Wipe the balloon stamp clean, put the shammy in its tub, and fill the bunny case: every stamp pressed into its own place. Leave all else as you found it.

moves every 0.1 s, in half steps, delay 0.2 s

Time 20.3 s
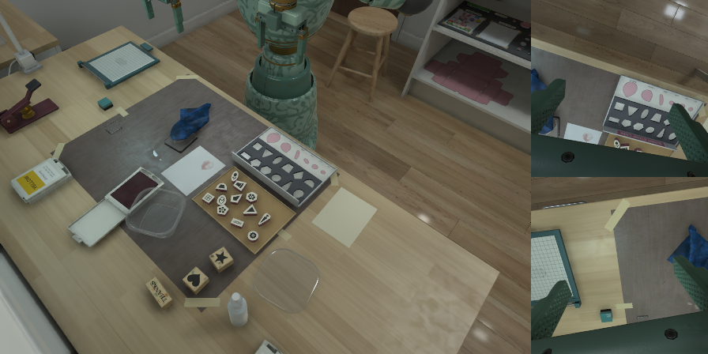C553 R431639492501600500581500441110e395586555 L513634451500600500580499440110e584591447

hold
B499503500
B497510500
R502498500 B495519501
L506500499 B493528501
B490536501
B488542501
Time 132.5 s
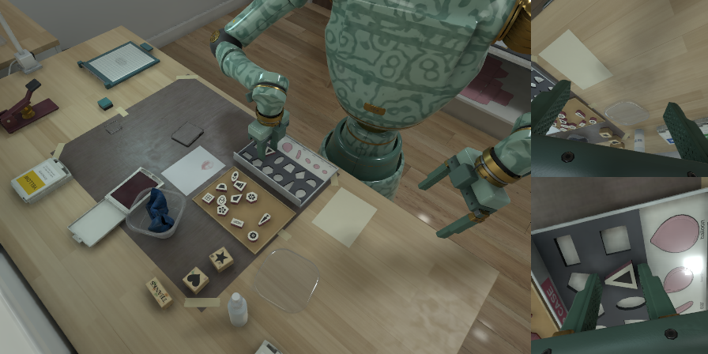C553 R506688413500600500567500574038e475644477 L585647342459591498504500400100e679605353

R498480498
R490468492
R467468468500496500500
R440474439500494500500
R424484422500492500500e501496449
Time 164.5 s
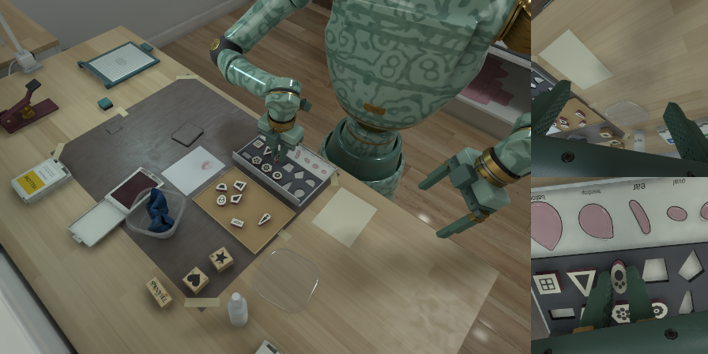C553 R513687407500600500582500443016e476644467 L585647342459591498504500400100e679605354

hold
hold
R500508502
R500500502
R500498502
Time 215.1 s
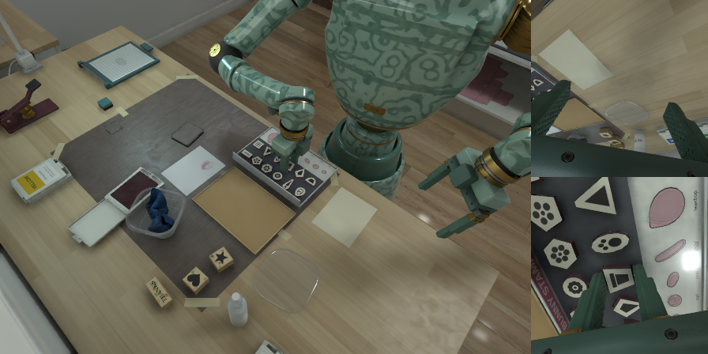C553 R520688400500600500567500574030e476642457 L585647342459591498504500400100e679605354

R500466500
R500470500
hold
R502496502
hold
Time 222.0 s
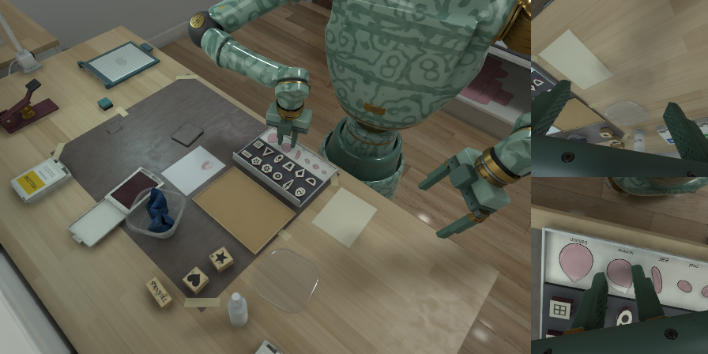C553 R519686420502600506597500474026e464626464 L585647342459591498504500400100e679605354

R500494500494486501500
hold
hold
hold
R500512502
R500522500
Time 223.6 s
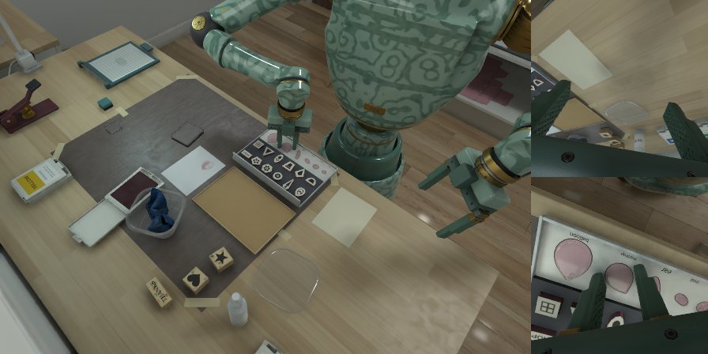C553 R520689420500600500599500488036e464628466 L585647342459591498504500400100e679605354

hold
hold
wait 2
R500498500
R500494500
R500492500
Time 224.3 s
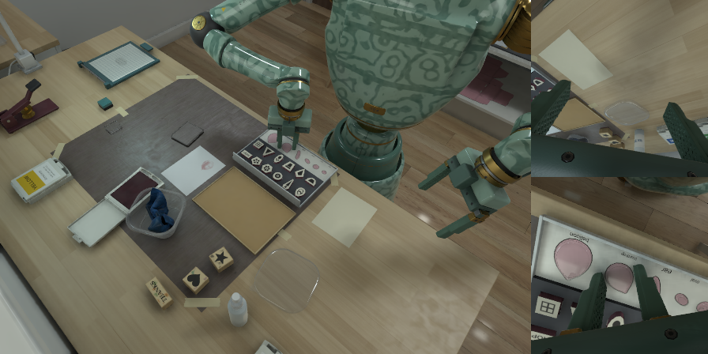C553 R520689420500600500599500488030e464628466 L585647342459591498504500400100e679605354

R500490502
R500492502
hold
hold
hold
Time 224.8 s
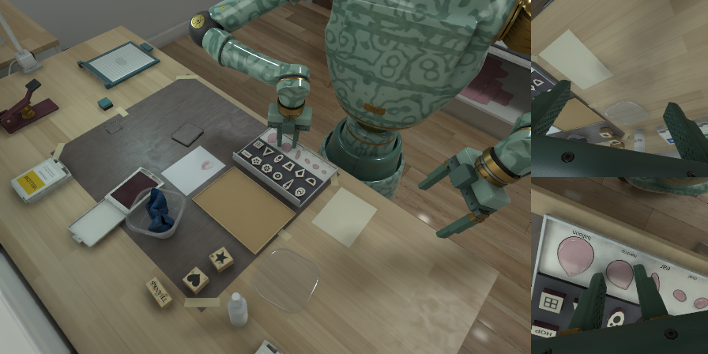C553 R519687420500600500599500488031e464627466 L585647342459591498504500400100e679605354

R502498502500500500469
hold
R500500500
hold
R500502500
R500506500
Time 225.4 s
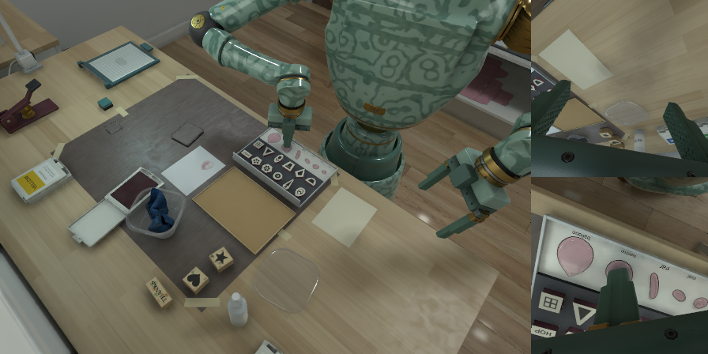C553 R519687420500600500599500488000e464627466 L585647342459591498504500400100e679605354

R500510500
R500512500
R500512500
hold
R500508500
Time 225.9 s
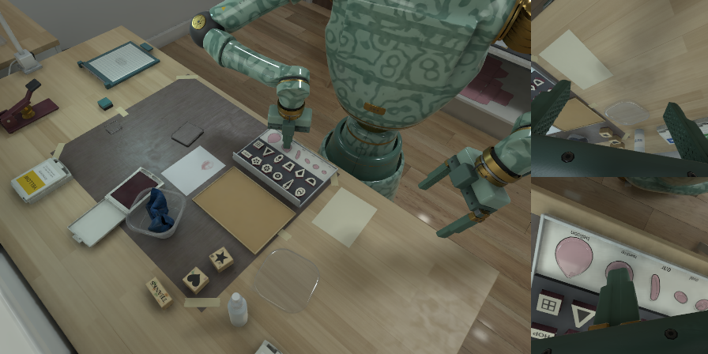C553 R519688420500600500599500488000e464627466 L585647342459591498504500400100e679605354

R500498500
R500494500
hold
hold
hold
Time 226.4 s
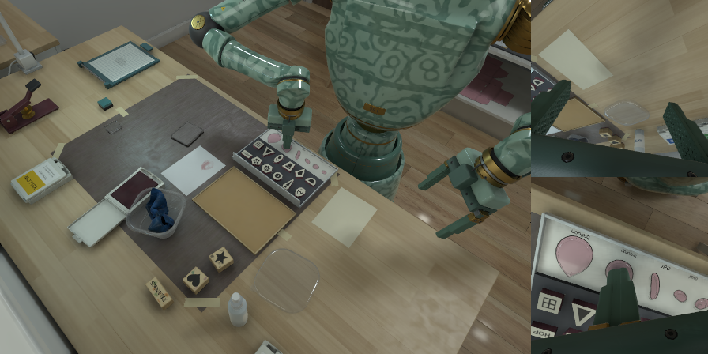C553 R519688420500600500599500488000e464627466 L585647342459591498504500400100e679605353

R500498500
R502490500500500500533
R502476500
R500468500
R498466502
R500474502
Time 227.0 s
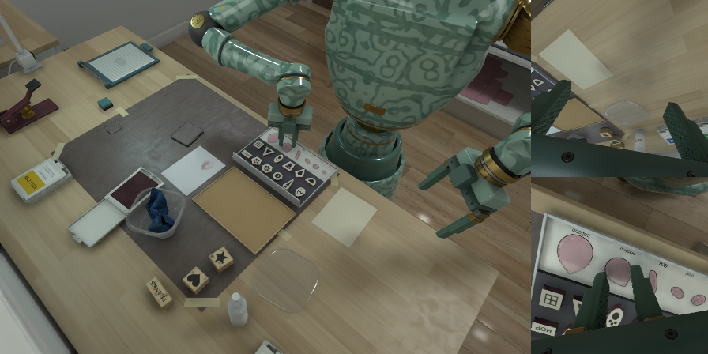C553 R520685420500600500599500488033e464626465 L585647342459591498504500400100e679605353

hold
R500496500
hold
hold
R511496492500494500488
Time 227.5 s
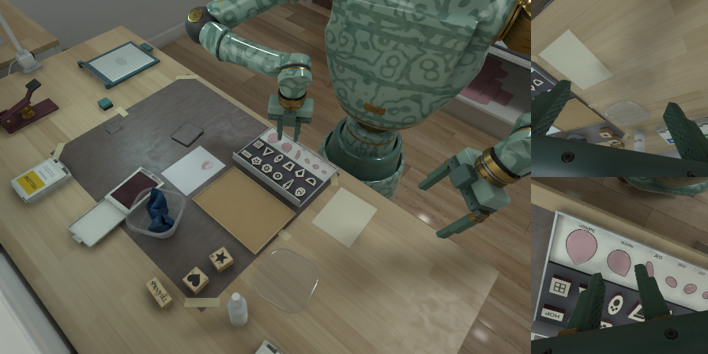C553 R519680420500600500599500488033e462623464 L585647342459591498504500400100e679605354

R524494479500484500500
R544494458500470502500e527522433
R561498442500458502500
R568504437500452500500
R565512439498456500500
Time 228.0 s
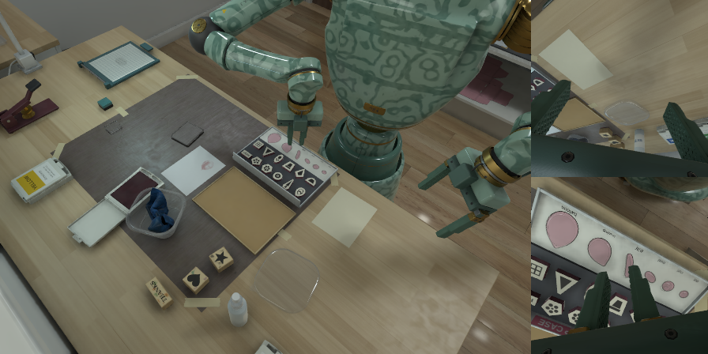C553 R528679411500600501600500509021e468627451 L585647342459591498504500400100e679605354

R543520460498470500500
R521522481500486500500
R505516495500496498500
hold
R500500502498500500500
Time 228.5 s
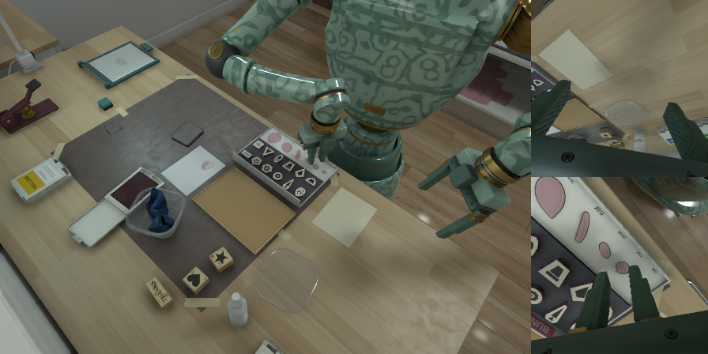C553 R538684402500600501595500532021e477632440 L585647342459591498504500400100e679605354

hold
hold
R500514500
R500526498
R500526500
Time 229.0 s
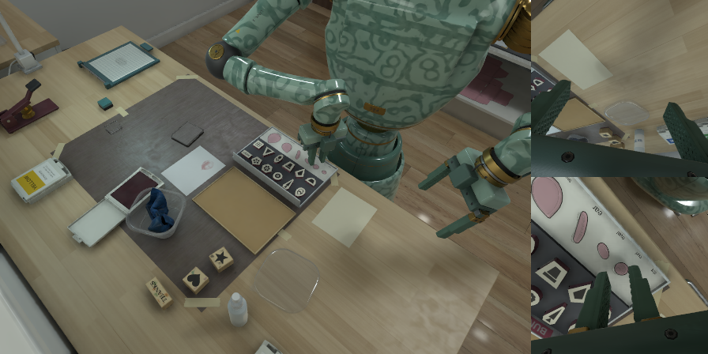C553 R538684402500600500595500532021e477632440 L585647342459591498504500400100e679605354

R500520500
hold
R500504502
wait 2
R500504502500500500489
hold
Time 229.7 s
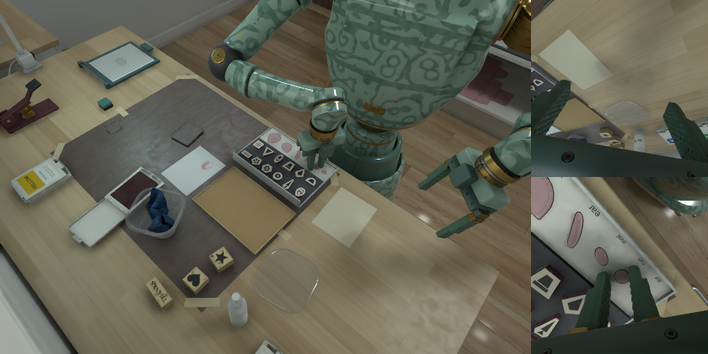C553 R538689402500600500595500532021e478635442 L585647342459591498504500400100e679605354

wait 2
R500504500500500500495
hold
R498504500502500502500
R498504500505500503500
R498502500507502503500
R500502500509502502500
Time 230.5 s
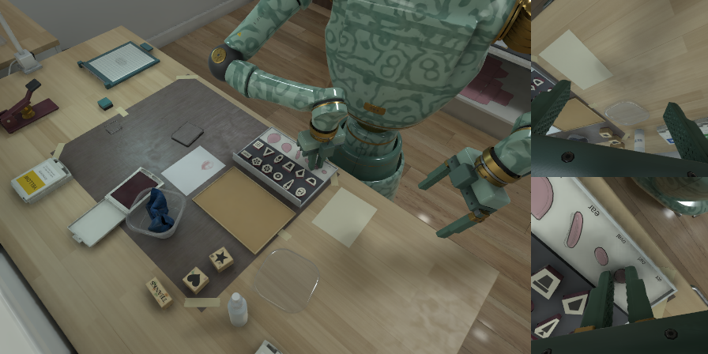C553 R538689402500600501595500532014e478635441 L585647342459591498504500400100e679605354

R500502500509500504500
R500502502509500504500
R500502502507500503500
R498500502
R498496502
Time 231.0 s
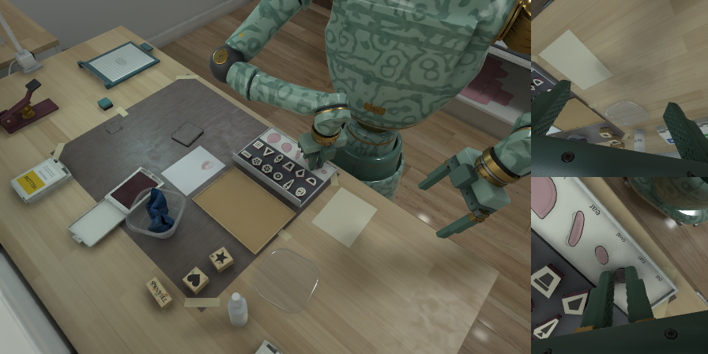C553 R538689402497600508595500532014e480633437 L585647342459591498504500400100e679605354

R500492502
R502488500498500498500
R504486499491500498500e496506511
R504486499489500496500
R502488502487500497500
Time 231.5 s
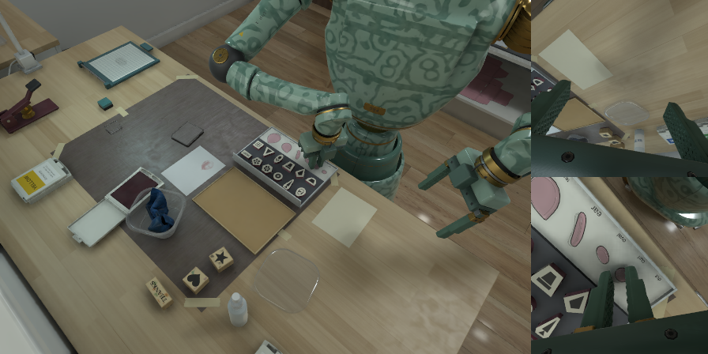C553 R538687402497600508595500532014e479632437 L585647342459591498504500400100e679605354

R502490502489500498500
hold
hold
R500500500
hold
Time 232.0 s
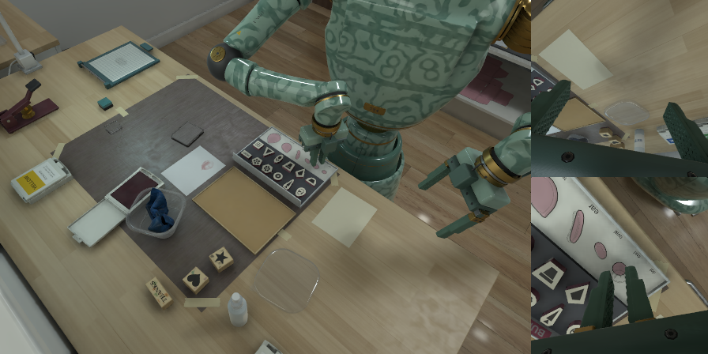C553 R539685402500600500595501532014e478633440 L585647342459591498504500400100e679605354

R500504500
R500514500500498498500
R500520500
R500518500
R502512500
R500506500
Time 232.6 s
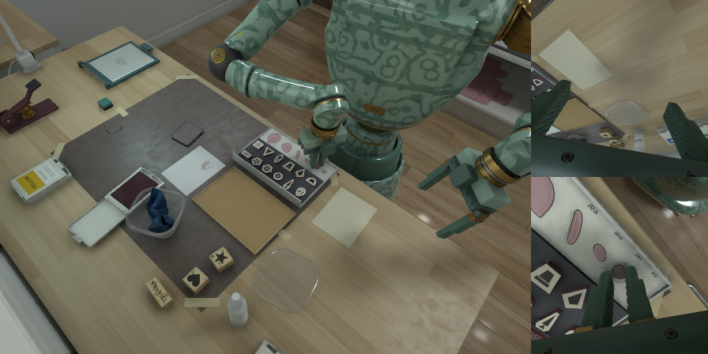C553 R539688402500600500594500533014e478635441 L585647342459591498504500400100e679605354

hold
hold
R500502500500500502510
R500502500500500502504
hold
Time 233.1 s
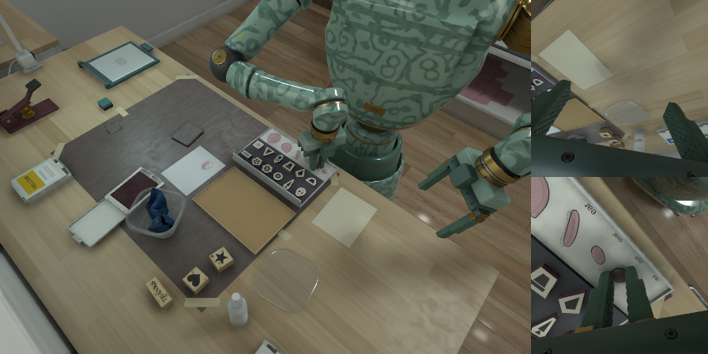C553 R539689402500600500595500533014e479636442 L585647342459591498504500400100e679605354

hold
R500500502
R500496502
R500492502
R500490500
R500492500
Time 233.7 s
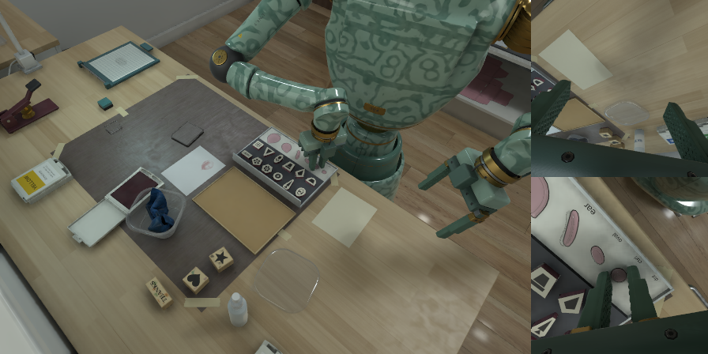C553 R539689402500600500594500533018e479635441 L585647342459591498504500400100e679605354

hold
hold
hold
R500498500500500500482
hold
hold
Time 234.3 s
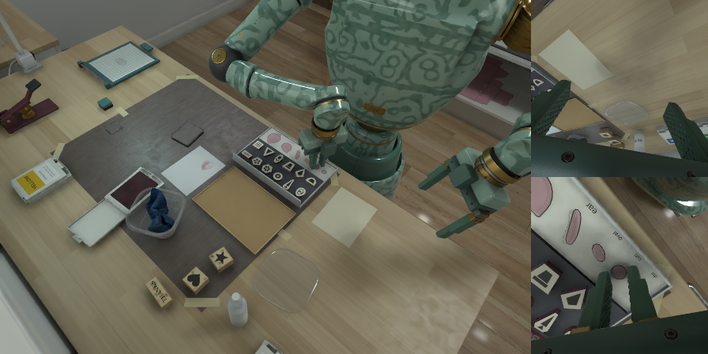C553 R539688402500600500595500533018e478635440 L585647342459591498504500400100e679605354

R500500502
R500502502
R500508502
R498512502
R498512502
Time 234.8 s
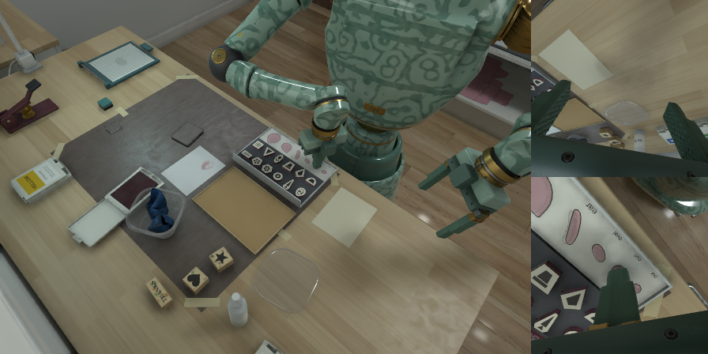C553 R539688402500600500594500533000e478635440 L585647342459591498504500400100e679605354

R498512502
hold
R498508502
R498500502
R498494502
hold
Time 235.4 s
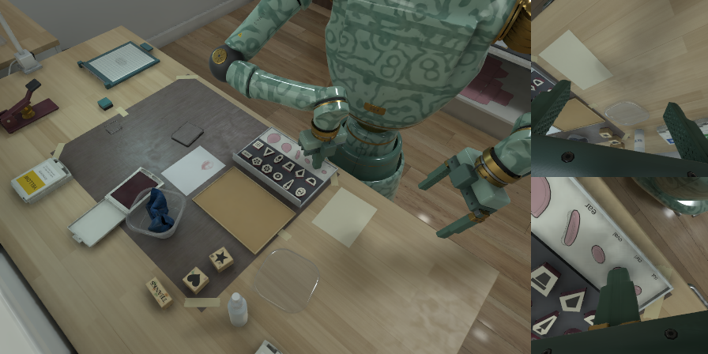C553 R539688402500600500594500533000e479635441 L585647342459591498504500400100e679605354

hold
hold
hold
R500484502500500500520
R500470502
R500464500
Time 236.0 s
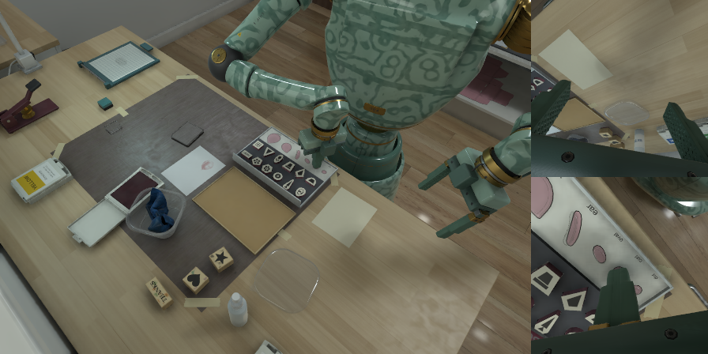C553 R539688402500600500595500533000e478635441 L585647342459591498504500400100e679605354

R500468500
R500480502
hold
hold
hold
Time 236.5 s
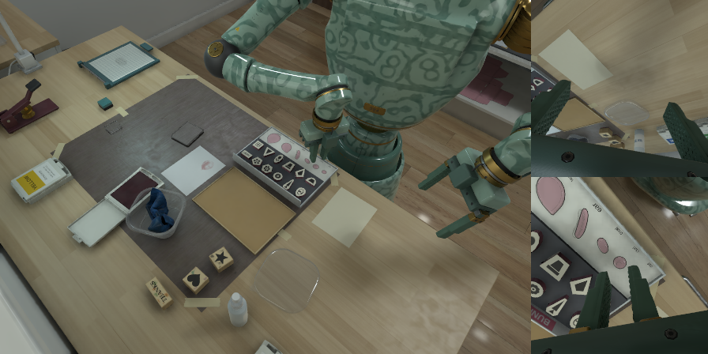C553 R539680402500600500594500533020e476629438 L585647342459591498504500400100e679605354

R500486500500500500540
R498470502500504500540
R489450508504518501540e483462489
R479434517508536500540
R470432523510550500536
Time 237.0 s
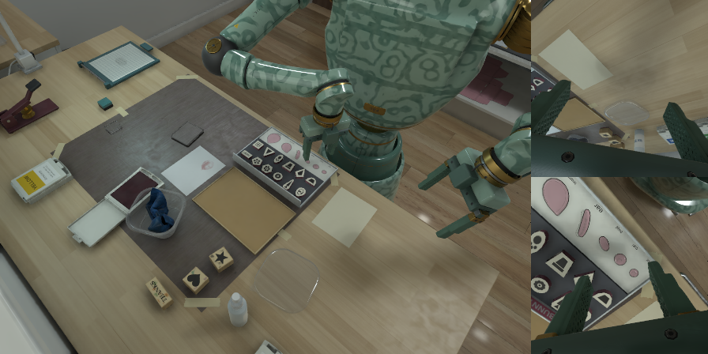C553 R539676402500600501595500530061e476627437 L585647342459591498504500400100e679605354

R467438525512558499500
R465444528512562499500
R465444528514564499500e468440531
R465444528514564497500e468448541
R468446525511560494500
